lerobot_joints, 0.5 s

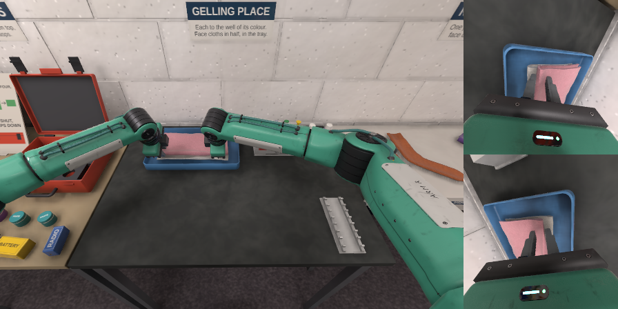R joints 77 8 -88 75 54 -77 -20, 711 47 842, 42 0 -91, -91 -1 -42, 21. L joints 69 44 -77 92 55 -72 -40, 715 263 842, 43 1 -90, 90 1 43, 20. Torso joints 591. Base. Head 0 44. Camera 139 2 1386, 71 0 -70, 0 -100 0
{"right_j1.pos": 76.8, "right_j2.pos": 8.2, "right_j3.pos": -88.2, "right_j4.pos": 75.2, "right_j5.pos": 54.0, "right_j6.pos": -77.4, "right_j7.pos": -20.3, "right_grip.pos": 19, "left_j1.pos": 68.6, "left_j2.pos": 44.1, "left_j3.pos": -76.5, "left_j4.pos": 92.2, "left_j5.pos": 55.1, "left_j6.pos": -71.9, "left_j7.pos": -39.7, "left_grip.pos": 19, "t1.pos": 591.2, "forward.pos": 0.0, "left.pos": 0.0, "turn_left.pos": 0.0, "pan.pos": 0.1, "tilt.pos": 44.1}

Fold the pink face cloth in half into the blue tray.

{"right_j1.pos": 80.5, "right_j2.pos": 10.0, "right_j3.pos": -85.0, "right_j4.pos": 81.5, "right_j5.pos": 57.1, "right_j6.pos": -83.9, "right_j7.pos": -18.9, "right_grip.pos": 33, "left_j1.pos": 72.4, "left_j2.pos": 46.7, "left_j3.pos": -73.9, "left_j4.pos": 97.8, "left_j5.pos": 59.3, "left_j6.pos": -78.6, "left_j7.pos": -39.3, "left_grip.pos": 33, "t1.pos": 591.2, "forward.pos": 0.0, "left.pos": 0.0, "turn_left.pos": 0.0, "pan.pos": 0.1, "tilt.pos": 44.0}
